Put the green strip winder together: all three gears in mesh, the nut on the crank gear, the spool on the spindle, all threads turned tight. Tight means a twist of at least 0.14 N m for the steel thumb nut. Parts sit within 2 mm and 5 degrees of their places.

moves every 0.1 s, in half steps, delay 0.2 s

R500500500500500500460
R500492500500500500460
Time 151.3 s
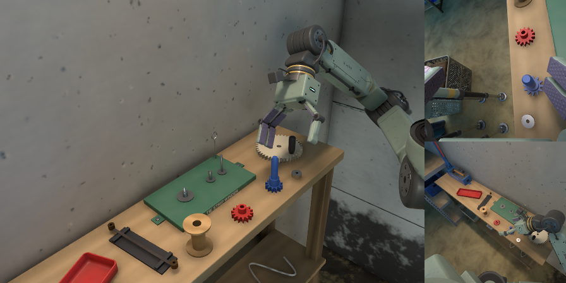C532 R535605412472566431438543566120e618623476

R500480500500500500460
R504470511504502499460
R512466530510508498460
R521476553518514496460
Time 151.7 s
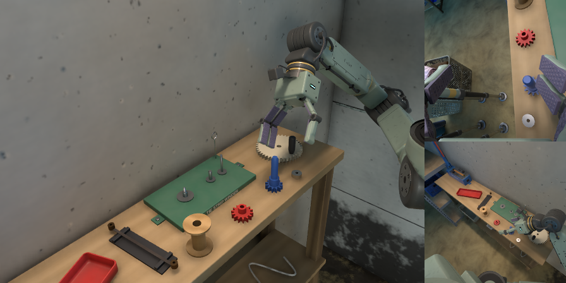C532 R535602413471567431438542567097e617620477

R528494566525518495460
R531512573531522494465
R532522575533524493500
R532526575533524491500
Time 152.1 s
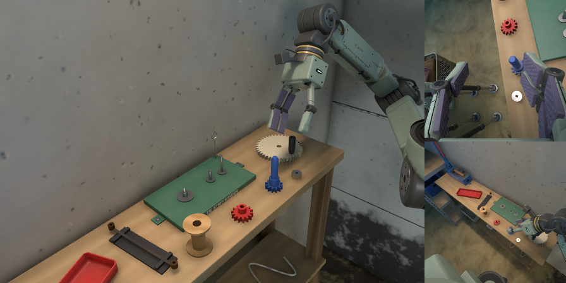C532 R540600425466578447448532580061e626612475

R530528576533522491500e558470476
R526528566529520494500e567462468
R525528560527520494500e559464468
R522528547524516495500e542480475
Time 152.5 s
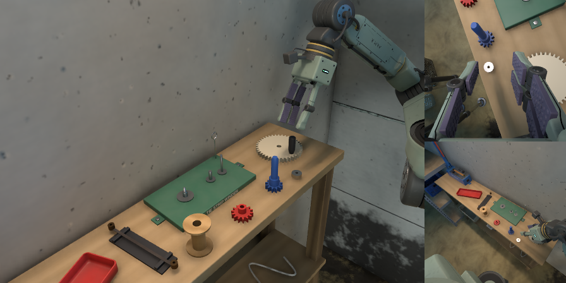C532 R545605441463588471463515592044e638607470

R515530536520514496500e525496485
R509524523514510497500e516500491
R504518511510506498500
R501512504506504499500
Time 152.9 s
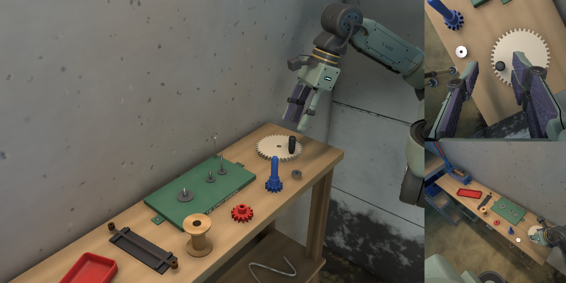C532 R548611449463592487473502596044e645605467

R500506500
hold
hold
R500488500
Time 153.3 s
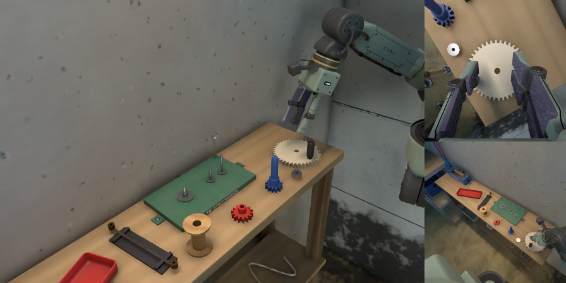C532 R549613449463593491475500597044e646605466

R502478498
R511464492500502500500
R523460483500504500500
R538484474500508500500
R544514466500508500500
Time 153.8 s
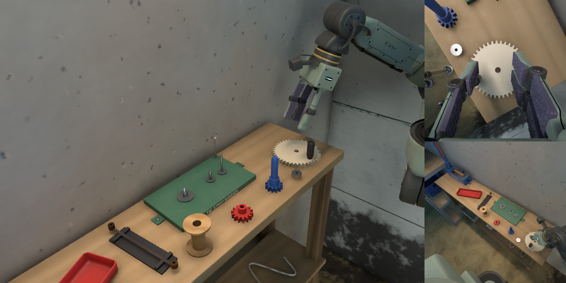C532 R550607448463593491476500597044e647601465

R537534472500508498500
R525536483500506498500
R513532491500504500500
R505522497498504500500
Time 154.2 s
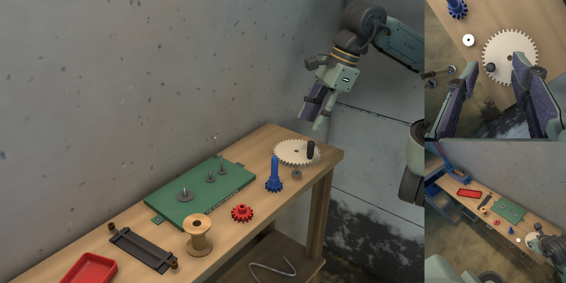C532 R558610443463593494481499598044e655605461

R502510500
R500504500
hold
hold
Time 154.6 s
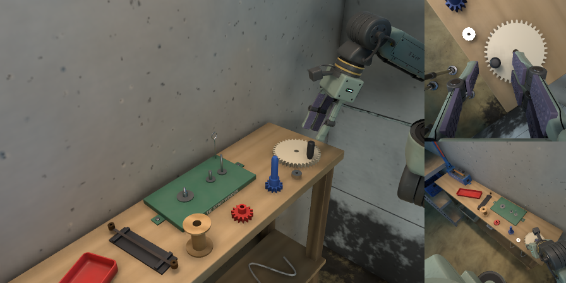C532 R559614442463593494484500599044e656607460

R498506500
R498516498
R494530499
R492538500
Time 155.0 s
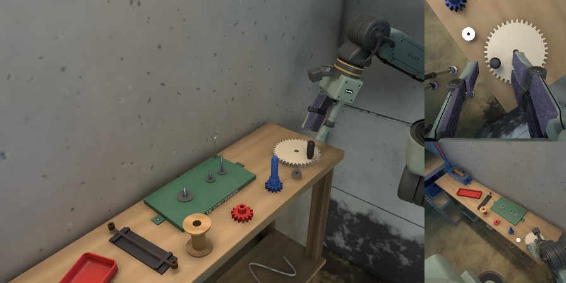C532 R559615442463593493483500599044e656608460

R491542498
R493542497
R494534499
R494526499502500500460
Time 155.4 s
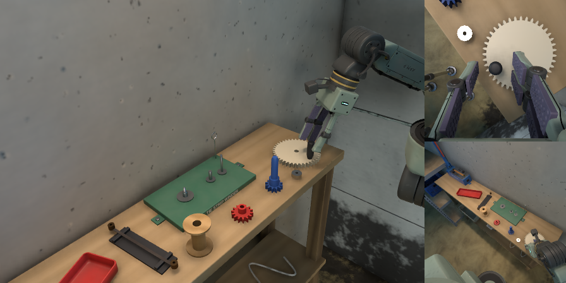C532 R557624441463593493483500599044e656613460

R496518501502500500460
R498512500500500500460
R500506500500500500464
hold
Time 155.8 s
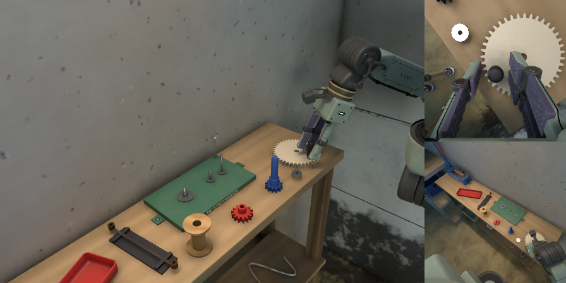C532 R556628441463593494483500599028e656615460

hold
hold
R500488500
R498472500
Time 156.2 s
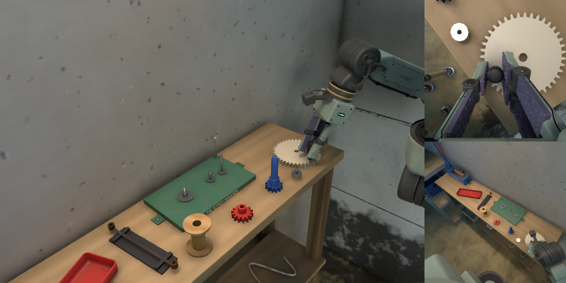C532 R556628441463593494483500599017e656615460

R495448497500502500500
R488426492500504500500
R472412485500506500500
R454410475500506502500
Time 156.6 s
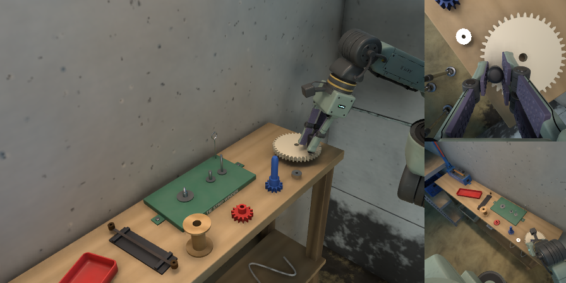C532 R555619441463593495485500599017e654608462

R433424463500508502500
R417442454500508502500
R406464448500508500500
R403480446500508502500
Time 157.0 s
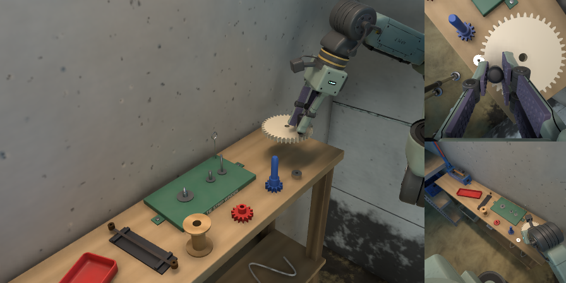C532 R543603433463593497490500599017e641587465

R401492445500508502500e389452518
R403498446500508502500e364490532
R401500445498508502500e346510534
R401500445500508502500e345512519
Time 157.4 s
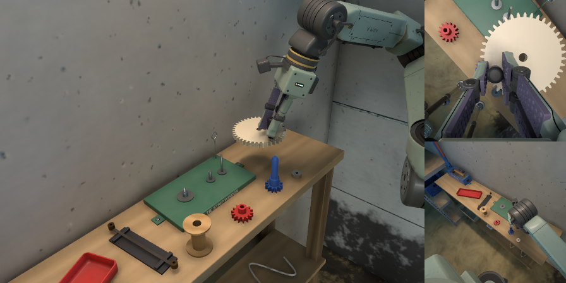C532 R523601422464593499496500600017e617576467

R403502444500508502500e351508502
R401506445500508502500e365500487
R401512445500508502500e373504479
R406520448500508502500e382510473
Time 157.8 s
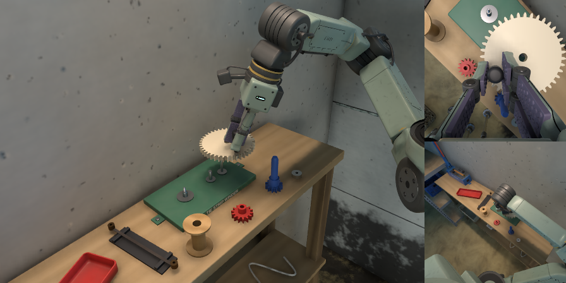C532 R503601410463593500501500600017e586577468

R419532455500508502500e409510474
R431542461500506502500
R454548475500504502500
R473548487500504502500
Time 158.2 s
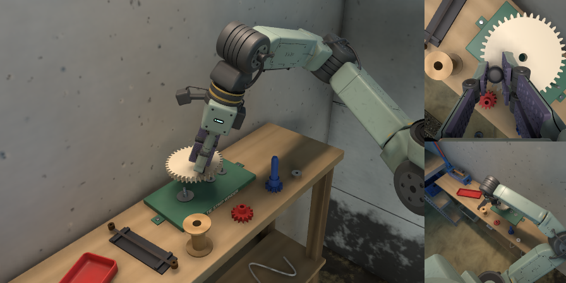C532 R486607399463593503507500600017e566578461

R487540497
R496528499500502500500
R500514500
hold
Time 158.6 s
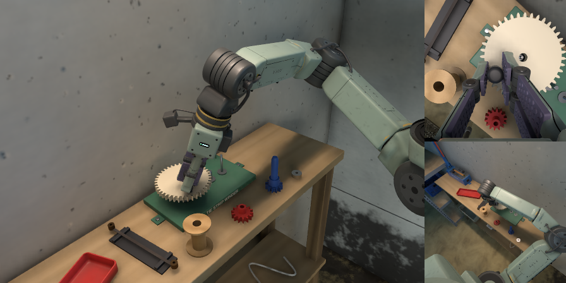C532 R482615397463593503509500600017e563580461

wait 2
R501502504
R500504508
R500504508
R499504504
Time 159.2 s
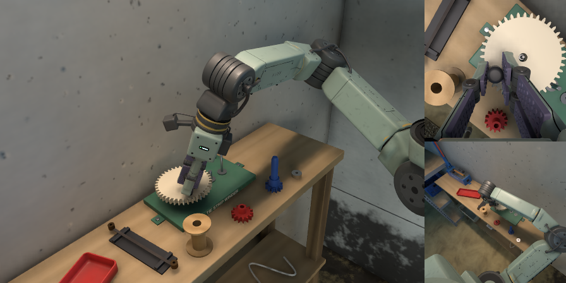C532 R482616397463593503509500600017e563580461

R498506502
R500508500
R500508500
R500508500
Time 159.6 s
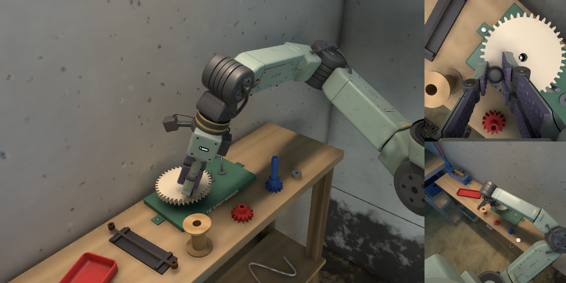C532 R482617398463593504509500600017e564581462

R500510500
R500510500
R500510500
R500510500
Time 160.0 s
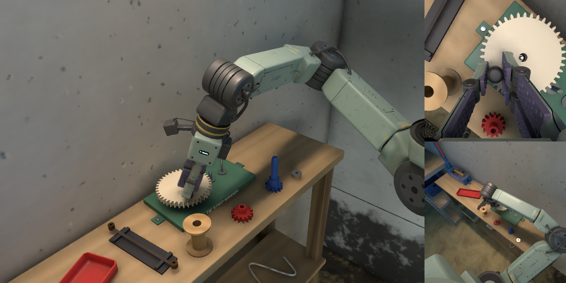C532 R482619398463593503509500600017e564582462

R500510500
R500510500
R500510500
R500508500
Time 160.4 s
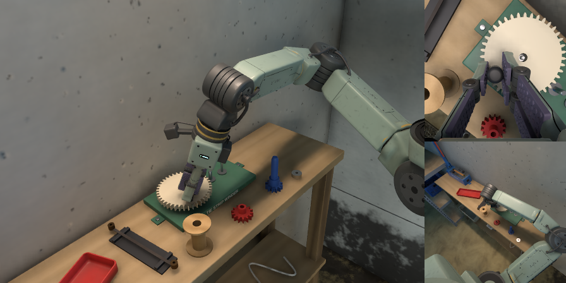C532 R482622398463593504509500600017e564583462

R500508500
R500506500
hold
hold
